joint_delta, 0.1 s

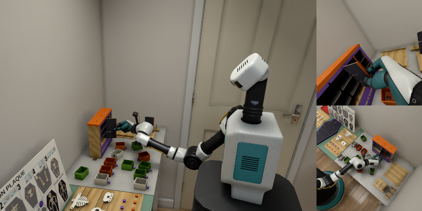R joints 31 6 75 -26 -36 109, 711 -322 141, 88 30 -36, 32 -95 -1, 0, tips 15 39 124, 24 52 126, 6 53 126, -10 43 56, -22 42 51. Torso joints 315. Base. Camera 134 800 831, 25 -89 -39, -96 -29 5

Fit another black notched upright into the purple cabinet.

R506477480405483579501t502513495i498494498m500495498r500499500l500500500 B500500500
